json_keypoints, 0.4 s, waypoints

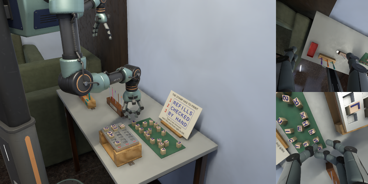R 349 -275 95, 1 -1 -100, -76 65 -1, 5, tips 0 -19 146, 12 18 146, -12 -12 128. L 657 238 375, 0 0 -100, 0 -100 0, 126, tips 0 75 145, 12 -74 147, -12 -74 147. Base. Camera -433 -934 733, 70 56 -44, 62 -78 -1
{"right": {"points": [347.6, -274.2, 215.4, 358.8, -283.0, 95.6, 339.7, -266.8, 95.2], "thumb": [0.0, -19.1, 145.7], "index": [11.5, 17.9, 146.2], "middle": [-11.5, -11.9, 128.0]}, "left": {"points": [656.9, 237.5, 495.0, 656.7, 164.7, 374.8, 656.7, 310.8, 375.1], "thumb": [0.0, 75.1, 145.4], "index": [11.5, -74.1, 146.5], "middle": [-11.5, -74.1, 146.5]}, "base": [0.0, 0.0, 0.000]}

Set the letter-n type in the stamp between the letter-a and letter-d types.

{"right": {"points": [377.7, -279.6, 178.1, 386.1, -287.6, 58.0, 367.1, -272.0, 58.2], "thumb": [0.0, -18.8, 145.3], "index": [11.5, 18.1, 145.5], "middle": [-11.5, -12.1, 127.9]}, "left": {"points": [656.6, 237.5, 494.8, 656.5, 164.6, 374.7, 656.4, 310.7, 374.9]}, "base": [-0.1, 0.2, 0.000]}
